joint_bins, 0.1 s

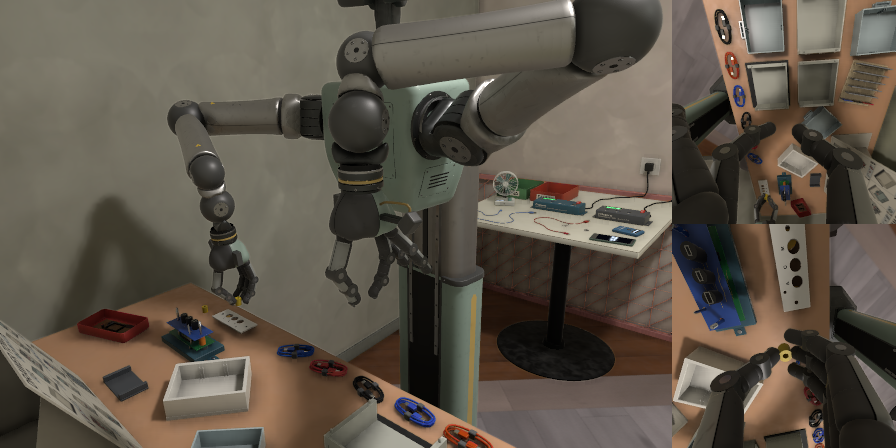R joints 95 45 -114 126 -72 -5 -14, 374 -206 132, -8 0 -100, -100 -5 8, 10, tips 0 -13 144, 23 10 146, 0 15 147, -23 10 145. L joints 144 60 -130 127 -82 24 -30, 414 324 345, 1 1 -100, 100 0 1, 18, tips 0 18 145, 23 -103 129, 0 -17 147, -23 -103 129. Torso joints 811. Base. Camera 814 805 645, -57 -76 -30, -79 61 -5

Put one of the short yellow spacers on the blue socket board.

128 125 129 113 126 135 123 0 128 128 128 128 128 128 128 128 128 128 128 128 128 128 128 128 128 128 128 37 128 128 128 128 128 128 128 128 128 128 128 128 128 128 128 128
